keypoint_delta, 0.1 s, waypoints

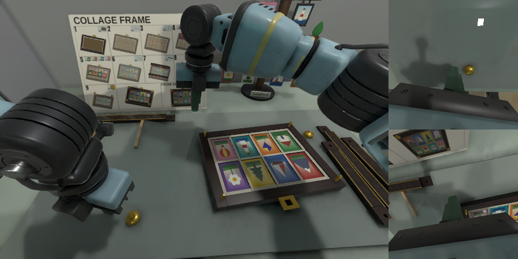R 2 281 386, -7 100 0, 99 7 9, 0. L -165 322 113, -8 100 1, 97 8 -22, 0. Base. Camera 373, 0 70 71, 100 0 0

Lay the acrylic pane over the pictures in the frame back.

R446525502492500512501501501 L500500500 B500501500
